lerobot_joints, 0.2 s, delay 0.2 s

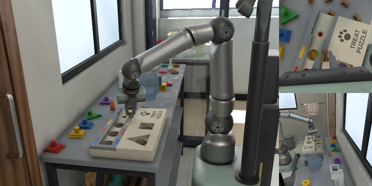R joints 7 -3 31 118 -25 67 101, 404 68 92, 16 -38 -91, -92 -39 0, 18. Torso joints 307. Camera 107 1162 569, 21 -92 -33, -98 -21 -3
{"j1.pos": 7.2, "j2.pos": -2.9, "j3.pos": 31.0, "j4.pos": 118.2, "j5.pos": -24.7, "j6.pos": 66.7, "j7.pos": 101.0, "grip.pos": 16, "t1.pos": 306.6}

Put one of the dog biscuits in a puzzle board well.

{"j1.pos": 1.6, "j2.pos": 2.3, "j3.pos": 35.7, "j4.pos": 113.4, "j5.pos": -27.9, "j6.pos": 65.1, "j7.pos": 96.5, "grip.pos": 14, "t1.pos": 306.6}
